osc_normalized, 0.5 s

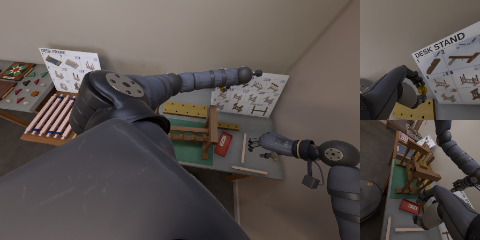R 432 -19 264, -1 3 -100, -24 97 3, 29, tips 15 25 124, 23 69 125, 6 70 125, -10 40 66, -21 39 59. L 609 337 215, 1 2 -100, -37 -93 -2, 19, tips 13 -28 125, 24 -61 125, 6 -62 126, -10 -43 55, -22 -42 50. Base. Head 54 61. Camera 89 53 801, 28 39 -88, 81 -59 0

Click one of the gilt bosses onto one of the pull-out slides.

[0.090, -0.160, -0.474, 0.005, 0.000, -0.559, 0.49, -0.008, -0.044, 0.012, 0.000, 0.024, 0.009, 0.000, 0.003, 0.013, -0.003, 0.000, 0.004, 0.006, 0.000, 0.009, 0.000, 0.000, 0.000, 0.000, 0.000, 0.000, 0.91, 0.000, 0.000, 0.000, 0.000, 0.000, 0.000, 0.000, 0.000, 0.000, 0.000, 0.000, 0.000, 0.000, 0.000, 0.000, 0.000, 0.000, 0.000, 0.000, 0.000]
